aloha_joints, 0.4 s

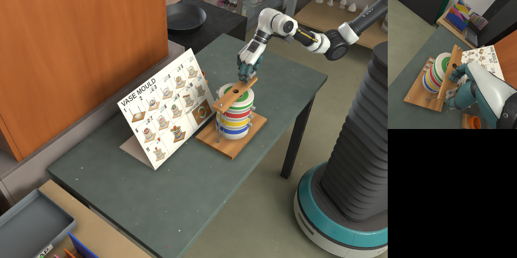R joints 36 11 90 24 -91 -19, 589 -259 234, 0 0 -100, 92 39 0, 43, tips 9 18 124, 24 76 125, 6 76 125, -10 40 66, -22 40 59. Torso joints 444. Base. Camera 1246 723 1148, -27 -64 -72, -92 39 0
[0.627, 0.187, 1.563, 0.417, -1.581, -0.328, 0.44, 0.009, 0.018, 0.124, 0.024, 0.076, 0.125, 0.006, 0.076, 0.125, -0.010, 0.040, 0.066, -0.022, 0.040, 0.059, 0.444, 0.000, 0.000, 0.000]

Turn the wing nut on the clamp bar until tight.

[0.689, 0.127, 1.460, 0.357, -1.546, -0.347, 0.36, 0.017, 0.016, 0.125, 0.023, 0.076, 0.125, 0.006, 0.076, 0.125, -0.010, 0.040, 0.065, -0.021, 0.039, 0.058, 0.444, 0.000, 0.000, 0.000]
